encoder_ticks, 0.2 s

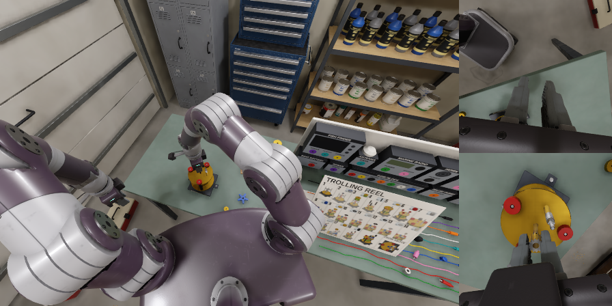R joints -34 40 24 87 0 29 114, 415 46 175, 1 0 -100, -99 -17 -1, 18. L joints 32 6 39 113 0 21 -92, 305 341 239, 0 0 -100, 87 50 0, 22. Torso joints 893. Base. Camera 11 -13 896, 53 -12 -84, -22 -98 0
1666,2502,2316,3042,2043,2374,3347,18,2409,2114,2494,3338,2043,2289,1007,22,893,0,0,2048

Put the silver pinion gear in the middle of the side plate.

1669,2517,2321,3034,2049,2359,3334,0,2409,2113,2492,3338,2044,2293,1006,22,893,0,0,2048
